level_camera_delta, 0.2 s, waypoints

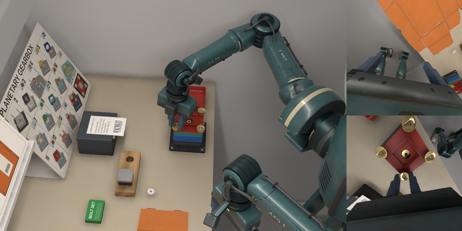R 34 1171 1092, 0 100 0, 85 0 -52, 23. L 153 1022 627, 0 100 0, -54 0 84, 110. Base. Camera 1268, 2 72 69, 100 -2 0

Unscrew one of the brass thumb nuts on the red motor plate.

R500500500500486500490 L500500500 B500500500
